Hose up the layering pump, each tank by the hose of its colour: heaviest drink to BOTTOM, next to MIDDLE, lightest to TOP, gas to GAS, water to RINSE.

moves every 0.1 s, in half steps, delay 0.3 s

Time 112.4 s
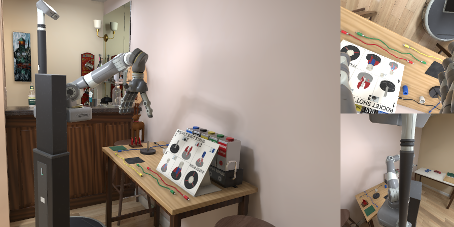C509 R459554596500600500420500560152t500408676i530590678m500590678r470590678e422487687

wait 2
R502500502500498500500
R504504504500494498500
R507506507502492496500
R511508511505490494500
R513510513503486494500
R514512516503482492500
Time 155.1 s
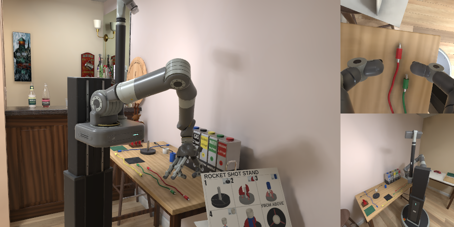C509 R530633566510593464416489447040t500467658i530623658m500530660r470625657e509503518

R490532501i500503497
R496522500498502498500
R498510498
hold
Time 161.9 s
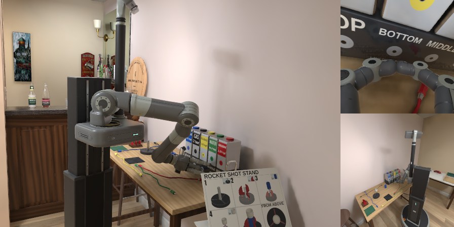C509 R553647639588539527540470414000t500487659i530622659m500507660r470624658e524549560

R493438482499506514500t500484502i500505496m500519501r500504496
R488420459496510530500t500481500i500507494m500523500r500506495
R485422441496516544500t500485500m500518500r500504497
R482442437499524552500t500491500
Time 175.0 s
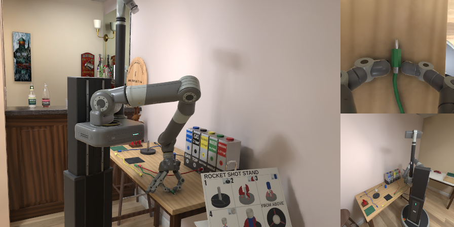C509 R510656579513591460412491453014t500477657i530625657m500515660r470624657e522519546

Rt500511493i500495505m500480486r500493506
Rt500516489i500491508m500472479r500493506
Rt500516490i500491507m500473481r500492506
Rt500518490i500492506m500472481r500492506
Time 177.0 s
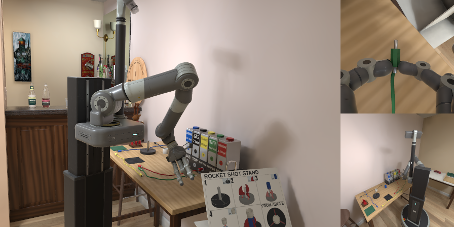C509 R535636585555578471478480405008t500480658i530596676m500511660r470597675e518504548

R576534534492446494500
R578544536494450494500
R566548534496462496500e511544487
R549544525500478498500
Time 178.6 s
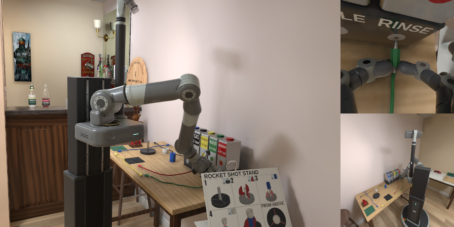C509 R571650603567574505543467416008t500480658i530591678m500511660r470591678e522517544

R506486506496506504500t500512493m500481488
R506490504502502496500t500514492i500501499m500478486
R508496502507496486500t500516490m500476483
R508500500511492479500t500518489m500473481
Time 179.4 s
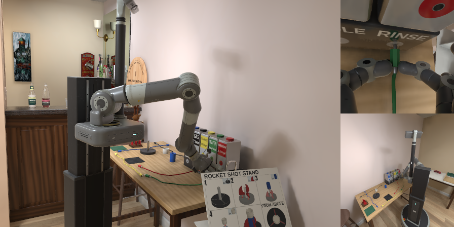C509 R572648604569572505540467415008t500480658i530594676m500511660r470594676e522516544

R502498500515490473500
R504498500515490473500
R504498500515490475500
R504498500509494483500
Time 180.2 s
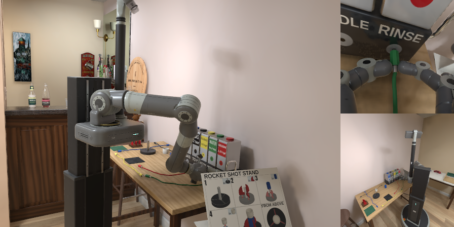C509 R573647604588540527541469414008t500480658i530594676m500511661r470594676e521540528

R508496506
R513496509
R515496511
R517496511
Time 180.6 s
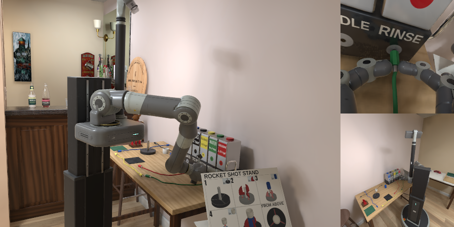C509 R573647604588539527541469414008t500480658i530594676m500511661r470594676e521540528

R519496511
R517494513
hold
R510496507
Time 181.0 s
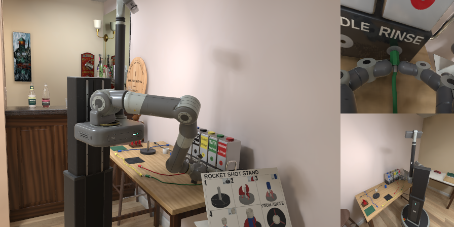C509 R574647604588539527541469414008t500480658i530594676m500512660r470594676e521540529

hold
hold
R502496504t500509495m500484491
R496496500t500499500m500499500
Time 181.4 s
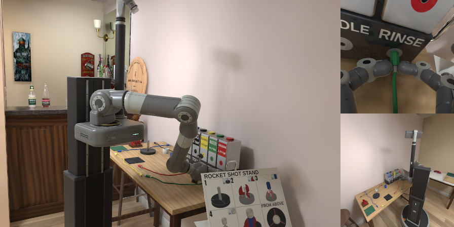C509 R574647605588539527540469414008t500480658i530594676m500512660r470594676e521540529

R494498500t500498500m500501500
R492494498t500497500m500503500
R486476495500500502500t500496500m500504500
R475452489498500506500t500492500i500509496m500511500r500509496
R458430494497500516500t500486501i500519490m500517499r500517491e485416475
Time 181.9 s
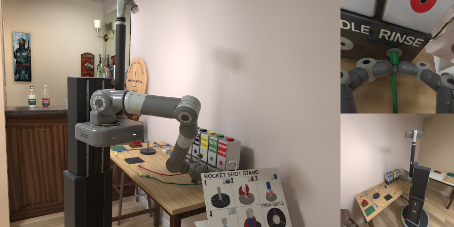C509 R574647605588539528540469414009t500480658i530594676m500512661r470594676e521540529

R448408505495498522500t500490501i500533482r500520488
R442412509492500531500t500494501i500535481r500516490
R439436515492502538500t500499500i500538473m500504500r500515489
R436450530494504544500i500515487r500511492
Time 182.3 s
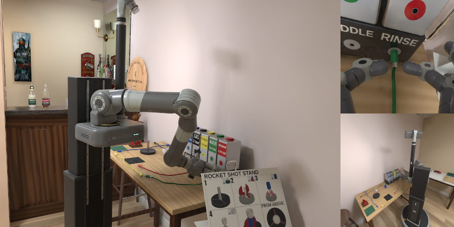C509 R566636605584547528544473414030t500470658i530587679m500524660r470605671e518522524

R428456538497510546500i500507494r500507494
R418464541498518544500i500499501
R414476541500528538500r500502498
R410488539500536532500
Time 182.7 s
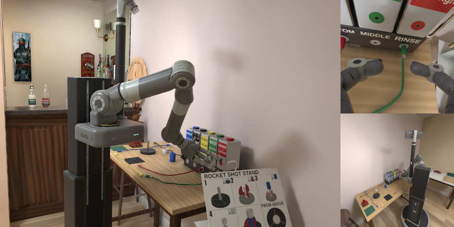C509 R552622608567570524548483414040t500467658i530627655m500530660r470622659e510493533

R400498538501544526500
R396506536501550520500e499488594
R398514532499552516500e504504602
R400520530499554512500e500510612
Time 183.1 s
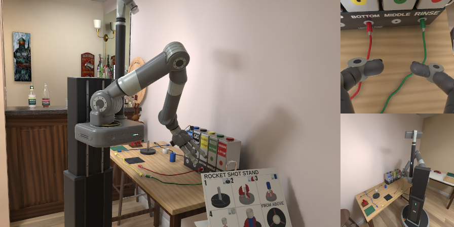C509 R532618616551585511529495405040t500467658i530625656m500530660r470624657e505480551

R399526528498556508500e495516618
R399528526496556504500e489524621
R399530526496558502500e483530619
R399532526496560504500e478534611
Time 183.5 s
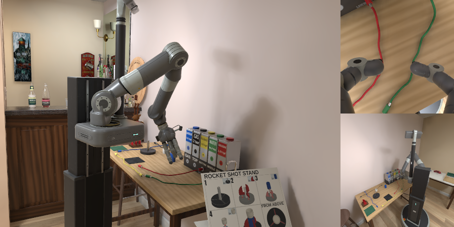C509 R510621623543590493490497401040t500467658i530625656m500530660r470625657e505482574

R399534526496560504500e476538602
R397538526496558504500e475544594
R399542526496558504500e479550583
R411546523496552504500e486552567
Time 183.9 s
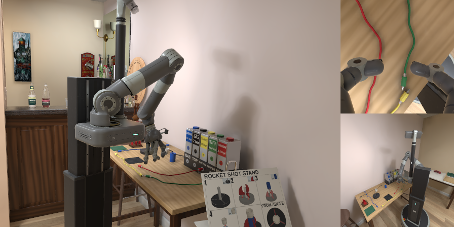C509 R488628627533591474448495415040t500467658i530625656m500530660r470625657e500489598

R433548518498540504500
R459540510500526504500
R480520503
hold
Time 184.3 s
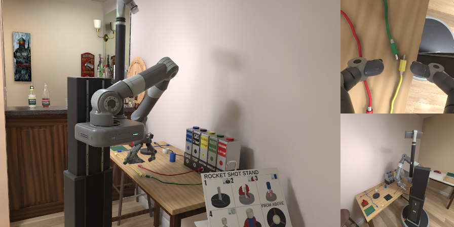C509 R467638632518590461418492443040t500467658i530625656m500530660r470625657e496500614

hold
R500498500500500500500
hold
hold
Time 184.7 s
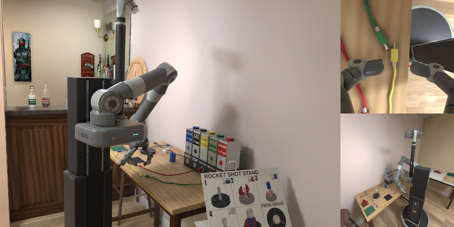C509 R463642633514590460414491450040t500467658i530625656m500530660r470625657e496502616

R500530498t500506499m500495500
R500558498
R500562498t500505500e509552518
R500550498t500503500m500495500
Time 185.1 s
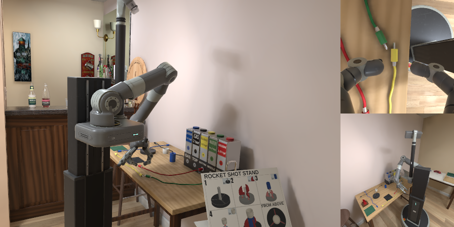C509 R463642633514590460414491450040t500467658i530625656m500530660r470625657e496504617

R500534498t500502500m500495500
R498520500t500502500m500495500
R500508500t500503500m500495500
Rt500503500m500495500
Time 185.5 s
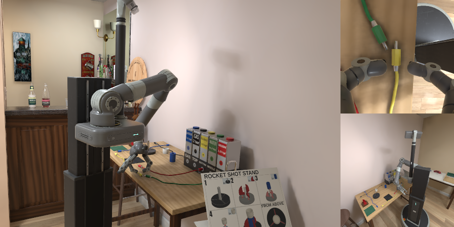C509 R463655632514590459414490450028t500473658i530625656m500524660r470625657e496514621

Rt500503501m500495500
R498504498t500503501m500495500
Rt500503501m500495500
Rt500504501m500499500
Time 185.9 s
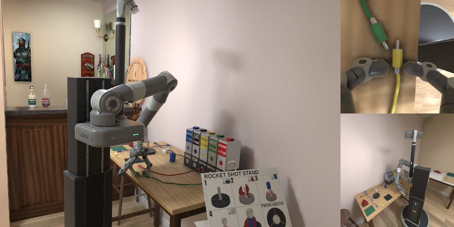C509 R463656633514591460414491450020t500475657i530625656m500518660r470625657e496514621

Rm500501500
Rt500504501
Rt500501499i500499501m500495498r500499501
Rt500501499i500497503r500497503
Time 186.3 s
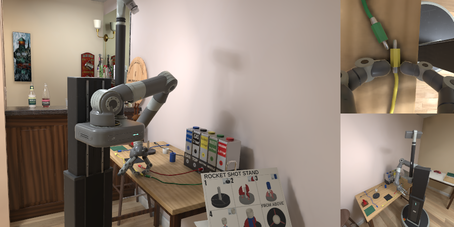C509 R463656633514591460414491450013t500479657i530625656m500514660r470625657e496514621

Ri500496504m500494498r500495504
Rt500502500i500495504r500495504
R500498498i500495504
R502476502494498498500r500498502
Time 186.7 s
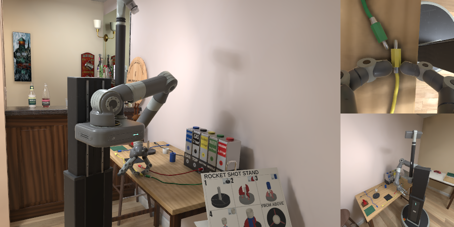C509 R463657633514591460414491450010t500480656i530623658m500513659r470623658e496514621

R506448504488494495500
R521420511479484491500t500503499i500498501m500495498r500498502e471456512
R537404516471472488500t500503499i500498502m500496499e461454516
R549406519467462486500t500503501i500507494m500499502r500506494
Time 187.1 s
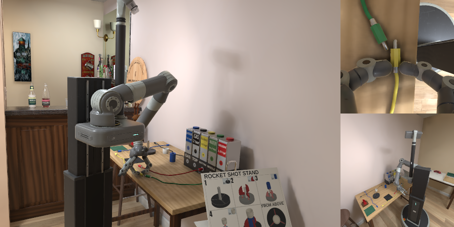C509 R463654632515590458414491449009t500480657i530619662m500512659r470619662e496513621

R557416521467456484500t500504501m500498502
R567426520469452484500t500504501m500499502
R569438520473454485500t500505501
R543466512483472491500t500505500
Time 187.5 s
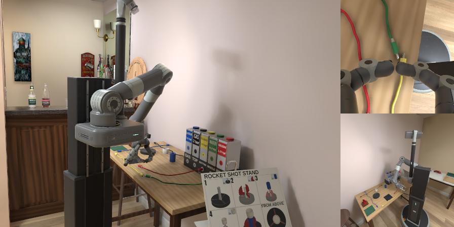C509 R473633636534577447427486433001t500484657i530620661m500508659r470620661e485501625

Rt500505500e496504506
Rt500501499i500499501m500497499r500500501
Rt500501499i500496504m500495498r500498503
R498500498500500500500i500495505m500495498r500496503
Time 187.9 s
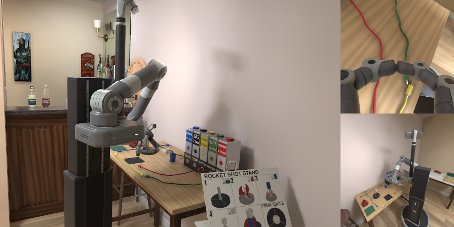C509 R484622639553566448446480419000t500488658i530624657m500508660r470624657e481498627

R490502497504506504500t500497499i500497503m500502499r500497503
R480504495508512506500t500488501i500501499m500514500r500501499
R469508490515520509500t500481501i500503497m500522500r500503497
R459512486519526511500t500482500i500505496m500521500
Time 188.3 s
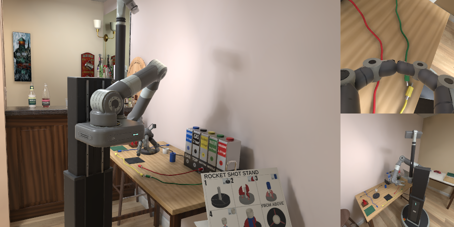C509 R483623639553566447445480419000t500488658i530622660m500507660r470621660e482498626

R457514486519528511500m500513500r500504497
R457518486521530513500r500505496e530494468
R461526488523530513500e536500466
R467532488521528513500r500501499e534504468
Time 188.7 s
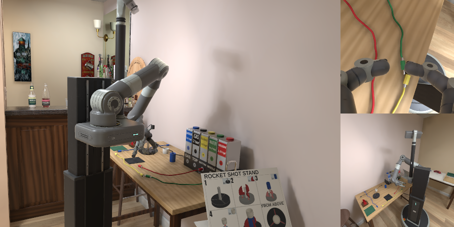C509 R476625637540575448434485427033t500471659i530622659m500527660r470620661e485496622

R469540488521526511500e534512472
R473548489521524509500
R482548493514518507500
R492540496506510504500
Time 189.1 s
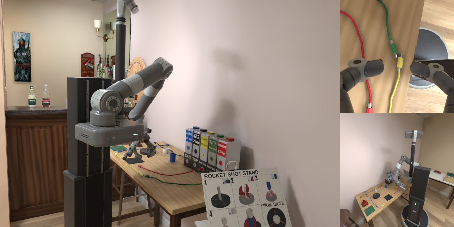C509 R467632634522586454420489441040t500467658i530625657m500530660r470625657e492497616

R496524500504504502500
hold
R500500498
hold
